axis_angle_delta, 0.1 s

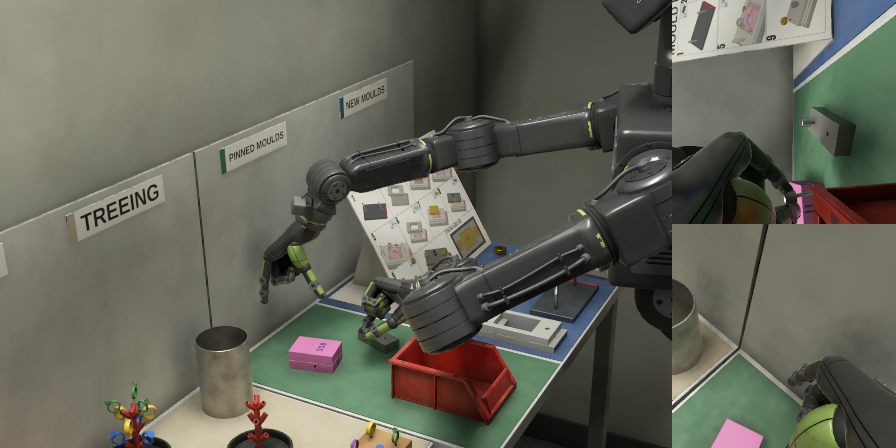R 647 -10 121, -20 21 -96, 97 -6 -22, 70, tips 15 -11 123, 15 105 124, 7 44 74, -10 40 66, -22 39 60. L 503 -2 68, 65 32 -69, -56 82 -14, 0, tips 15 -37 124, 16 -58 125, 7 -45 63, -10 -43 56, -22 -41 51. Base. Camera 125 1388 847, 27 -89 -37, -96 -28 -4

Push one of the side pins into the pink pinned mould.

right position: 0.0 0.0 0.0; gripper: 7.1; thumb: 0.0 0.0 0.0; index: 0.0 0.1 0.0; middle: 0.0 0.0 0.0; ring: 0.0 0.0 0.0; little: 0.1 0.0 -0.1
left position: 1.0 2.8 0.0; rotation: -0.72 0.51 0.48 9.8; thumb: 0.1 -1.0 -0.3; index: 0.2 1.0 -0.3; middle: 0.0 0.0 0.1; ring: 0.0 0.0 0.0; little: 0.0 0.0 0.0
base: 0.0 0.0 0.0
